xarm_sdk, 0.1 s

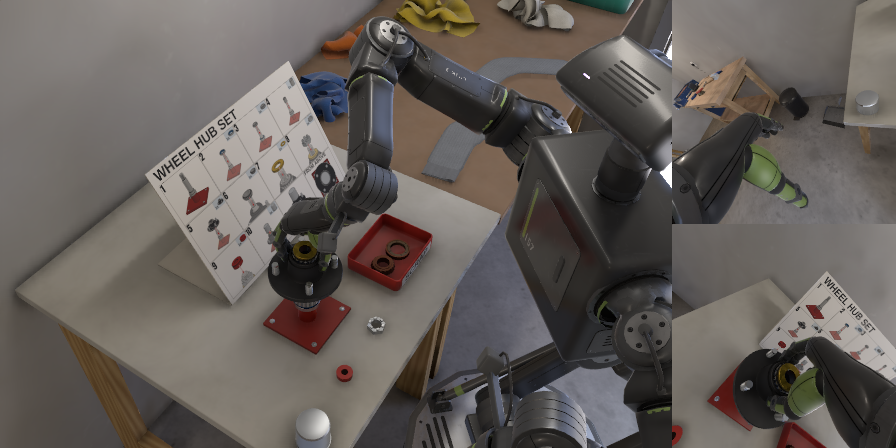R 477 -92 169, -1 -1 -100, 82 -57 0, 49, tips 17 15 125, 25 79 125, 6 79 125, -10 43 56, -22 42 51. L 401 362 224, 0 0 -100, -100 0 0, 96, tips 15 12 123, 21 -106 124, 4 -106 125, -13 -107 122, -28 -104 102. Base. Camera 539 612 989, -11 -68 -72, -99 16 0
right.set_servo_cartesian([476.6, -92.1, 169.2, 179.9, 0.8, 55.3])
right.set_gripper_position(434)
right.move_thumb(16.5, 14.8, 124.6)
right.move_index(24.7, 79.0, 125.4)
right.move_middle(6.5, 78.6, 125.2)
right.move_ring(-10.1, 43.0, 55.7)
right.move_little(-22.0, 41.9, 51.1)
left.set_servo_cartesian([401.0, 361.8, 223.5, 179.8, -0.1, -90.0])
left.set_gripper_position(850)
left.move_thumb(15.0, 12.0, 123.1)
left.move_index(21.1, -105.6, 124.2)
left.move_middle(4.0, -106.2, 125.3)
left.move_ring(-12.6, -106.9, 121.5)
left.move_little(-28.2, -104.4, 102.2)
base.move(0.0, 0.0, 0.0)

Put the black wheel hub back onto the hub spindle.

right.set_servo_cartesian([476.6, -92.1, 161.1, 179.9, 0.7, 55.2])
right.set_gripper_position(304)
right.move_thumb(21.0, 64.9, 104.5)
right.move_index(21.3, 52.1, 118.3)
right.move_middle(5.8, 53.0, 116.0)
right.move_ring(-10.2, 43.3, 55.4)
right.move_little(-21.3, 41.1, 50.8)
left.set_servo_cartesian([400.4, 361.4, 224.0, 179.9, -0.1, -90.0])
base.move(-0.1, 0.1, 0.0)
